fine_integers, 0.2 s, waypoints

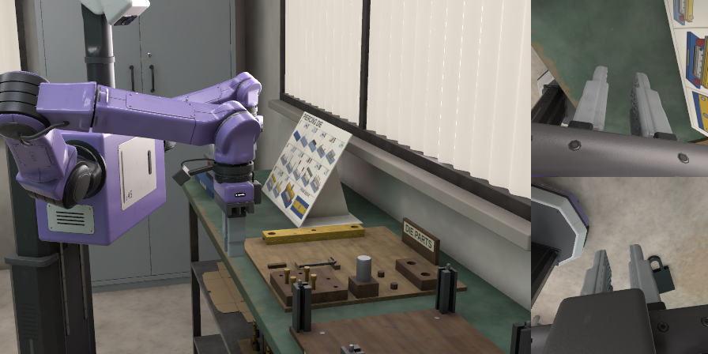R 450 -330 988, 0 0 -100, 50 -87 0, 22. L 230 576 942, 0 1 -100, 100 -7 0, 26. Base. Camera 767 -1416 1404, -23 94 -25, 97 23 0
44986,-32959,98763,30329,8040,-57,2180,23033,57585,94191,-22968,-21316,-121,2597,0,0,0

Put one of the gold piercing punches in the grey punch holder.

44996,-32956,98764,30337,8043,-57,2180,27621,50599,94024,-25171,-18867,-42,2597,2,0,-2
